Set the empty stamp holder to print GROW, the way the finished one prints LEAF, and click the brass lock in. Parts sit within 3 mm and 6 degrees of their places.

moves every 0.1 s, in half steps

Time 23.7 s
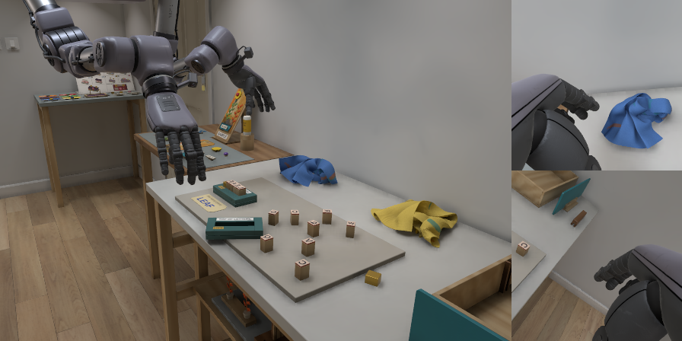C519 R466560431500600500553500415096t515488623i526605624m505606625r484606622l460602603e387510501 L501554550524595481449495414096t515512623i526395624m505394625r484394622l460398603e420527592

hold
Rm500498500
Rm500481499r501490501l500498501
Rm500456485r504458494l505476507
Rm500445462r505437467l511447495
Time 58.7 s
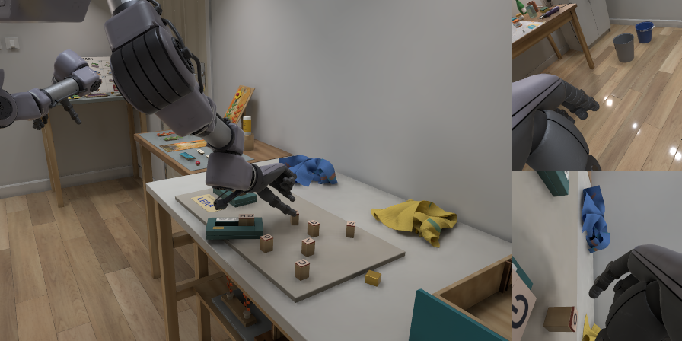C519 R522598476575566505512478597031t515514624i523578626m505543574r489540566l473538559e466513392 L337570578505595530600495499096t515512623i526395624m505394625r484394622l460398603e342543486

R510530500t500504500i499495500
R506524500t500504500i499495500
R502516502t500504500i499495500
R500510500t500504500i499495500
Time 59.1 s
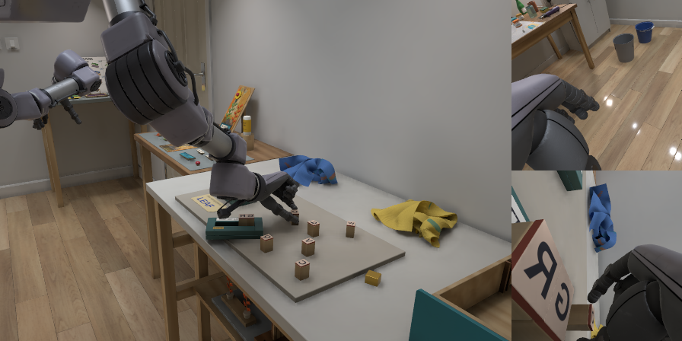C519 R523602477575566506511478597024t515518624i523572626m505543574r489540566l473538559e463517395 L337570578505595530600495499096t515512623i526395624m505394625r484394622l460398603e342543486

Rt500504500i499495500
Rt500504500i499495500
R502500500t500505500i499495500
Rt500505500i499495500
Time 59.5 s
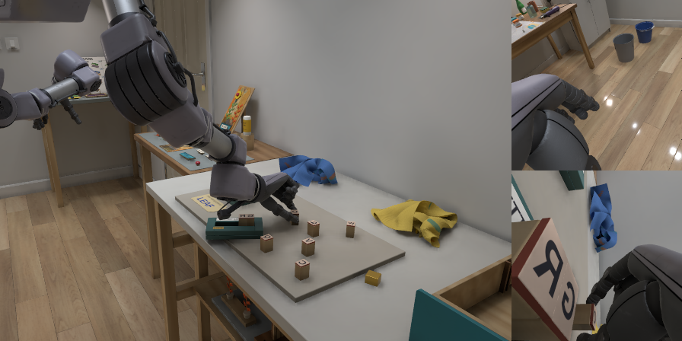C519 R523603477575566506511479597015t515524625i522565626m505543574r489540566l473538559e463517395 L337570578505595530600495499096t515512623i526395624m505394625r484394622l460398603e342543486

Rt500505500i499495500
Rt500505500i499495500
Rt500505500i499495500
Rt500502499i500498499
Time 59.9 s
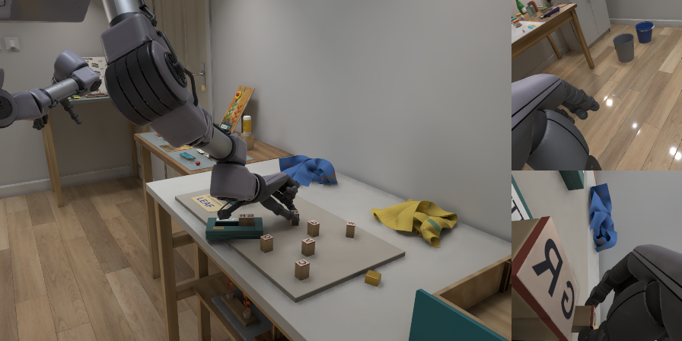C519 R523603477575566506511479597010t515528625i522561626m505543574r489540566l473538559e463517395 L337570578505595530600495499096t515512623i526395624m505394625r484394622l460398603e342543486

Rt501508498i499491497m500500499r500500499l500500499
Rt502516495i499484493m500500497r500500497l500500497
R500498500t502520494i498481492
R498486500t503520494m500500497r500500497
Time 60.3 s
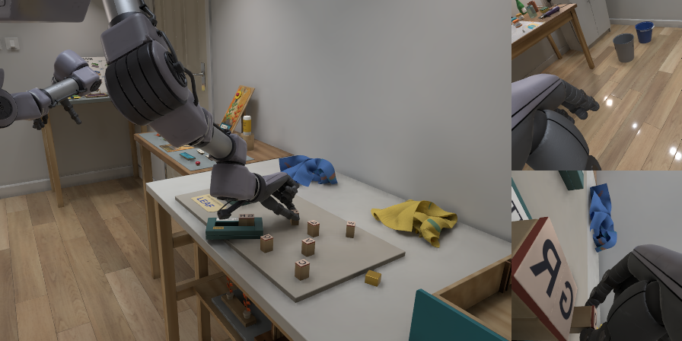C519 R523603477575566506511479597007t514529624i522559625m505543572r489540563l473538557e463517395 L337570578505595530600495499096t515512623i526395624m505394625r484394622l460398603e342543486

R492472498498500500500t504520494m500500497r500500497l500500498
R474456492496500500500i499482492m500500497l500500498
R450446485494502500500m500500497r500500497l500500498
R428454477490502500500m500500497r500501497l500501498
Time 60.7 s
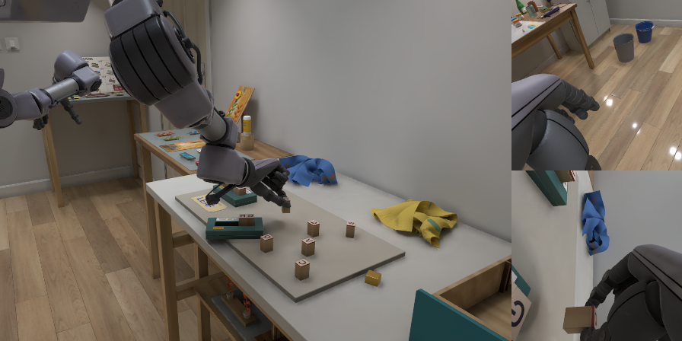C519 R517594475575566504512481597007t513529624i522559625m505543568r489540560l473538555e467509390 L337570578505595530600495499096t515512623i526395624m505394625r484394622l460398603e342543486

R412470475486502498500
R406488472484504498500t505520494m500500497r500501498l500501498
R408498475486504500500 L498500500
R420502477488502500500
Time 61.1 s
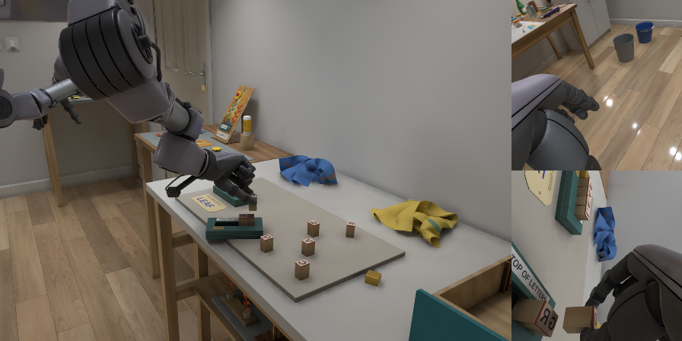C519 R495590468576565494514493599007t513529624i522559625m505543565r488541557l473539552e454507383 L337570578505595530600495499096t515512623i526395624m505394625r484394622l460398603e342543486

R434506481490500500500m500501498r500501499l500501499
R456506487494500500500
R474504492496502500500
R490502496
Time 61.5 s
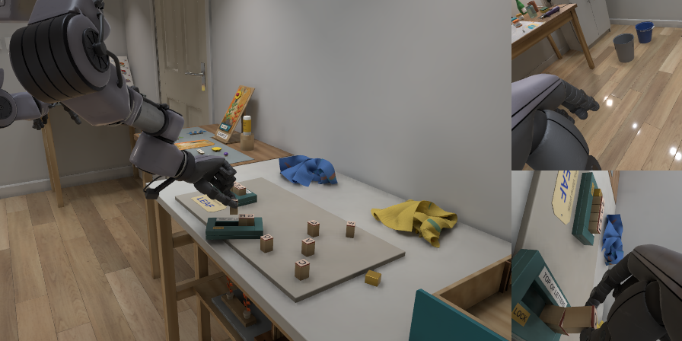C519 R487591465576564490515497599008t513529624i522559625m505544563r488542556l472540552e441508381 L337570578505595530600495499096t515512623i526395624m505394625r484394622l460398603e342543486

R498500500500500500500
hold
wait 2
R502504502504502502500
R502508504508502502500
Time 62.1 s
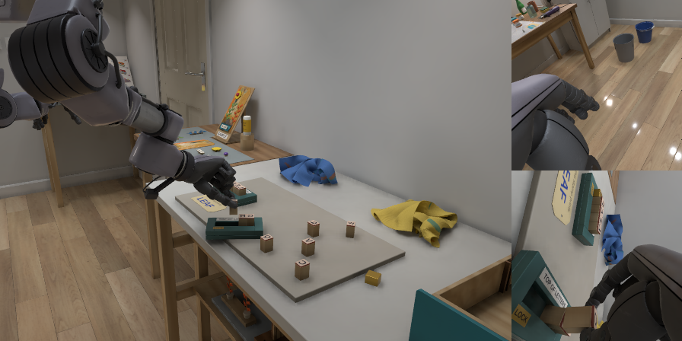C519 R487591465576565490515497599008t513529624i522559625m505544563r488542556l472540551e440508381 L337570578505595530600495499096t515512623i526395624m505394625r484394622l460398603e342543486

R502510504
R500512500t506520494m500501500r500501499l500501499
R500512500
R500510500
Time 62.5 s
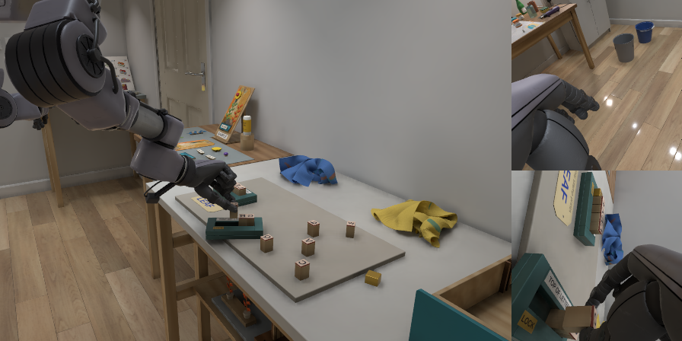C519 R487594466575565492516494599008t515529624i522559625m505545563r488543556l472540551e438510382 L337570578505595530600495499096t515512623i526395624m505394625r484394622l460398603e342543486

R500512500
R500512500
R500510500
R500510500
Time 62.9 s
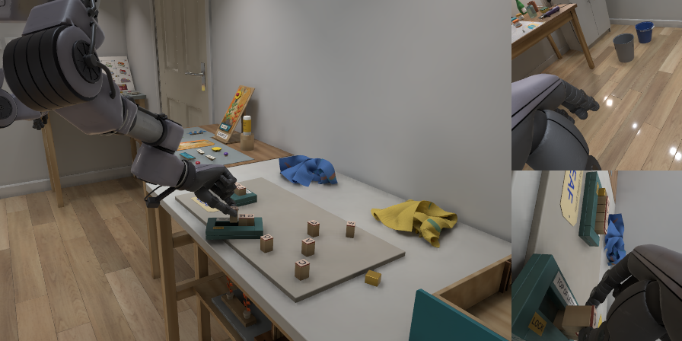C519 R487596466575565492516494599009t515529624i522559625m505545563r488543555l472541551e437511383 L337570578505595530600495499096t515512623i526395624m505394625r484394622l460398603e342543486

R500512500
R500510502
R500506504
R500502506
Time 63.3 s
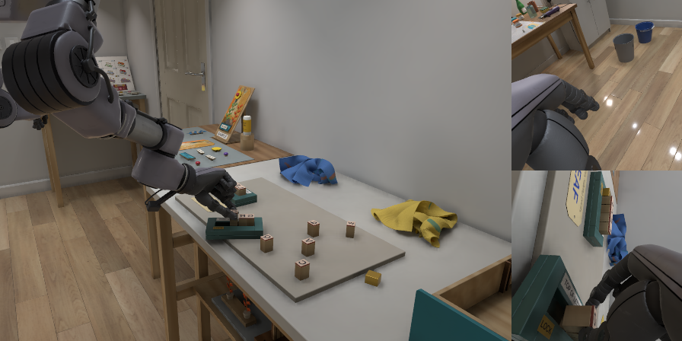C519 R487598466575565492516494599009t515529624i522559625m505545563r488543555l472541551e435513384 L337570578505595530600495499096t515512623i526395624m505394625r484394622l460398603e342543486

R500502506502500500500
R500502504508502500500
R500502500514502500500
R500502498516500502500
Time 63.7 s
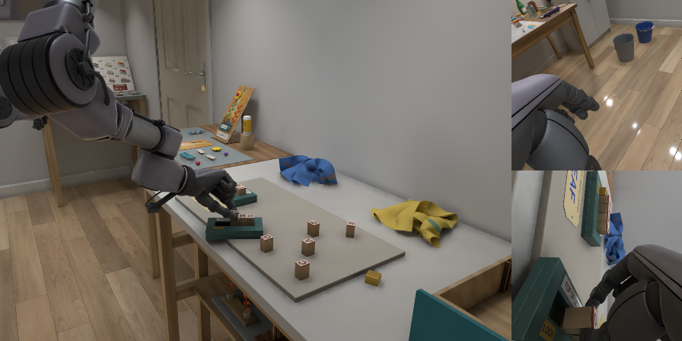C519 R487599466575566493517491598008t514528624i521559625m505545563r488543555l472541551e433513384 L337570578505595530600495499096t515512623i526395624m505394625r484394622l460398603e342543486

R500504496518498500500
R502504496518500500500
R500506496516500500500
R502506496510500500500
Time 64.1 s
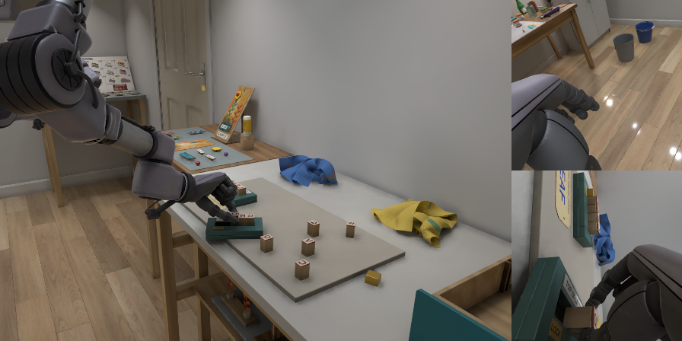C519 R488600465575567503516477596008t514528624i521559625m505545563r488543555l472541551e429513385 L337570578505595530600495499096t515512623i526395624m505394625r484394622l460398603e342543486

R502504498
R504502500502500500500
hold
hold
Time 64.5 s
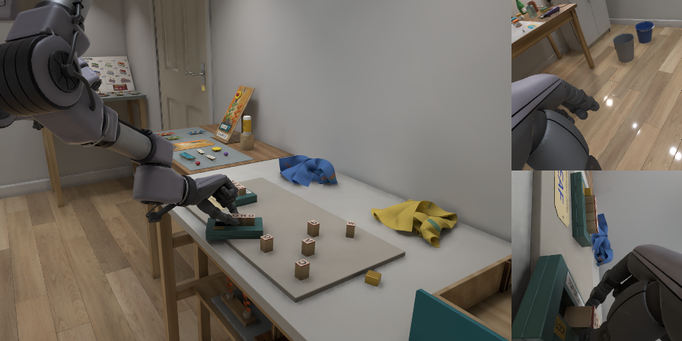C519 R488600465574567504516475596009t514528624i521559625m505545563r488543555l472541551e429514385 L337570578505595530600495499096t515512623i526395624m505394625r484394622l460398603e342543486

Rt504517495i499486495
R502502502t502507498i500495498
Rt500499500i500501500
hold
R502500500t500499500
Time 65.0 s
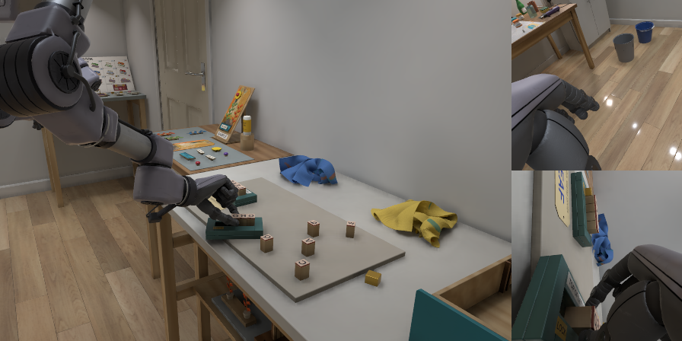C519 R488601465574567504516475596011t514526624i522560625m505545563r488543555l472541551e429514385 L337570578505595530600495499096t515512623i526395624m505394625r484394622l460398603e342543486

Ri500501500
Rt500498500i500503500
R500498500t501494500i501508500m500499503r500499503l500499502
R500488500t501491500i501511500m500499506r500499505l500499504
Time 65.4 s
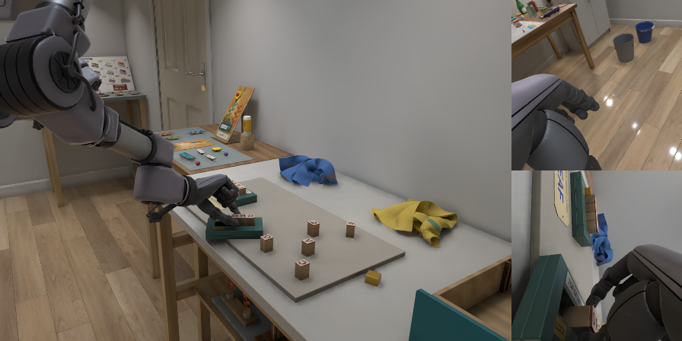C519 R488600465574567504516475595018t514523624i522566625m505545565r488542557l472540552e429514385 L337570578505595530600495499096t515512623i526395624m505394625r484394622l460398603e342543486

R502476500t501490500i501513501r500499505l500499504
R520468498500502500500t501495500m500500506r500499505l500499505
R542464497500504500500t500498500m500500505r500499505l500499504
R572474497498508500500m500499505r500499504l500499504
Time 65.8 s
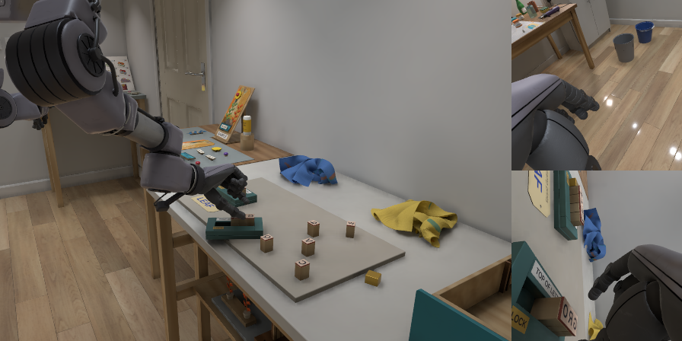C519 R495593465574567503519475595029t515516624i523576626m505544572r489541564l473539557e439509382 L337570578505595530600495499096t515512623i526395624m505394625r484394622l460398603e342543486

R592490498498514500500r500499503l500499503
R600498500498516500500
R600500498498516500500
R600500498498516498500
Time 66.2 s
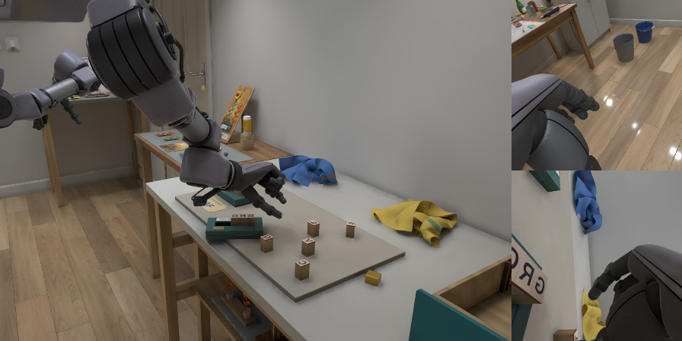C519 R517593464574567493529477593029t515516624i523577626m505543574r489540566l473538560e461507385 L337570578505595530600495499096t515512623i526395624m505394625r484394622l460398603e342543486

R604500498498516498500
R602500498498516500500
R602502496498516500500
R596506498498514500500
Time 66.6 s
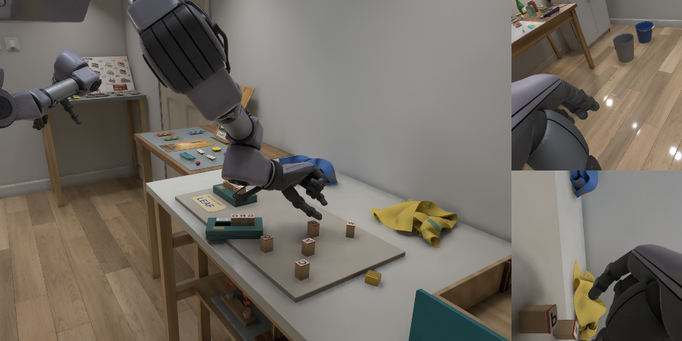C519 R539593463573566484540478589029t515516624i523577626m505543574r489540566l473538560e476506393 L337570578505595530600495499096t515512623i526395624m505394625r484394622l460398603e342543486

R586510497498512500500
R564510497498508500500
R540508499
R516504500500502498500
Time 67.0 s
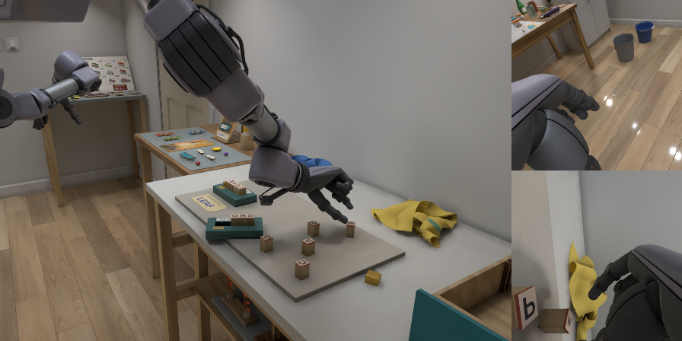C519 R551595462572566479544479587029t515516624i523577626m505543574r489540566l473538560e481508399 L337570578505595530600495499096t515512623i526395624m505394625r484394622l460398603e342543486

hold
R498500500500500500500
hold
R500502500t500502500i500497500
